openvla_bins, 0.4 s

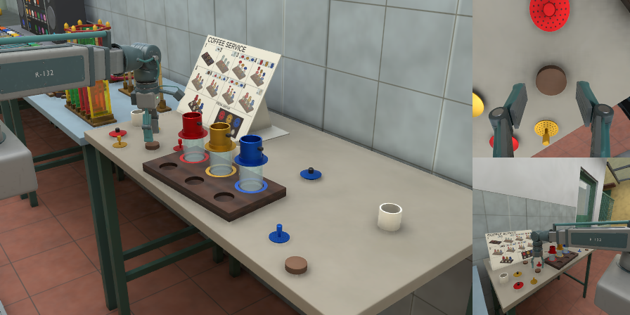R -248 -71 1496, 2 91 41, -10 41 -91, 58. Base. Camera 585, -2 -91 -41

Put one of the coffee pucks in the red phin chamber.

128 142 134 129 127 129 101 128 128 128
